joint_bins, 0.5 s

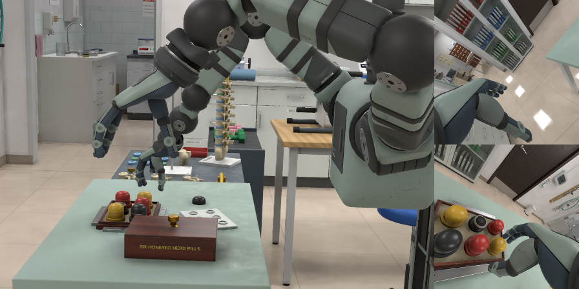R joints 136 3 3 108 26 3 31, 544 -289 83, -1 -1 -100, 79 -61 0, 52, tips 12 7 105, 20 72 105, 5 72 106, -9 34 55. L joints 167 61 41 103 74 -15 -54, 468 378 308, 0 0 -100, -100 0 0, 81, tips 13 10 103, 18 -89 104, 3 -89 105, -11 -90 102. Torso joints 675. Base. Camera 329 1215 482, 3 -98 -19, -100 -4 3

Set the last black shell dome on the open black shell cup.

162 166 87 175 107 162 86 168 128 128 128 128 128 128 128 128 128 128 128 128 128 128 128 127 128 128 128 255 128 128 128 128 128 128 128 128 128 128 128 128 128 128 128 128
